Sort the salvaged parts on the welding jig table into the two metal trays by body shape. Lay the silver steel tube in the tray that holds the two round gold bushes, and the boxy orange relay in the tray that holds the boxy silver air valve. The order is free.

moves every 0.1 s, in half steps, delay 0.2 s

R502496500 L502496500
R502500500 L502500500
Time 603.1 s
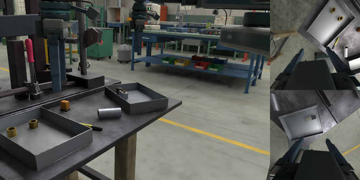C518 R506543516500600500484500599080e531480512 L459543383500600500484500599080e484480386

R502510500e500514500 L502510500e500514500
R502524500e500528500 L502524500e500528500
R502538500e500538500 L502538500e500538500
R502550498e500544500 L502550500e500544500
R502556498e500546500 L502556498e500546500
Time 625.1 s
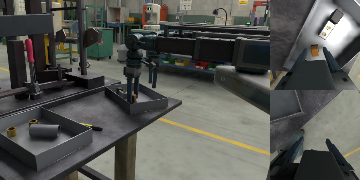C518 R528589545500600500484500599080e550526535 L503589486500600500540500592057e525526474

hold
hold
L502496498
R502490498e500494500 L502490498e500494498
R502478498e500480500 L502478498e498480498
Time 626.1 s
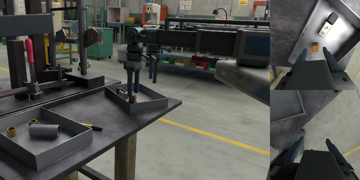C518 R528581545500600500484500599080e550519534 L503581486500600500540500592057e525519474

R502438500e500456500 L502440500e498456500
R502440498e502456500 L502440498e500456498
R502440498e500456500 L502440498e498456498
R502444498e500456500 L502444498e498456498
R502454498e500458500 L502454498e498458500
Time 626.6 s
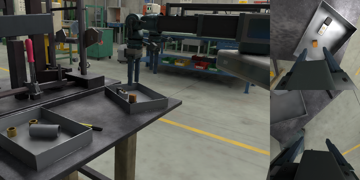C518 R528568545500600500484500599080e550507535 L503568486500600500540500592057e525507474

R502472498e500476500 L502472498e498476500
hold
hold
hold
hold
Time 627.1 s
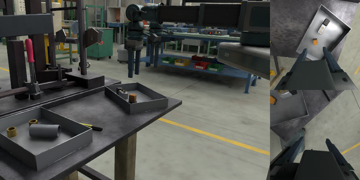C518 R528561545500600500484500599080e550498534 L503561486500600500540500592057e525498474

hold
hold
hold
hold
hold
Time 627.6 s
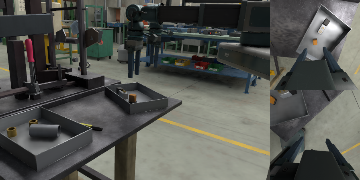C518 R528561545500600500484500599080e551499535 L503561486500600500540500592057e525499474

hold
hold
hold
hold
hold
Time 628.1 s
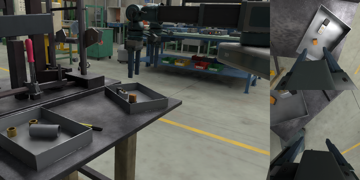C518 R528561545500600500484500599080e550499534 L503561486500600500540500592057e525499474

hold
hold
hold
hold
hold
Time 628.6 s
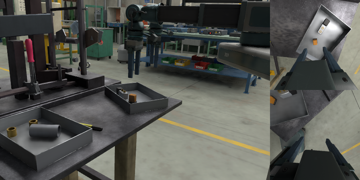C518 R528561545500600500484500599080e550499534 L503561486500600500540500592057e525499474

done
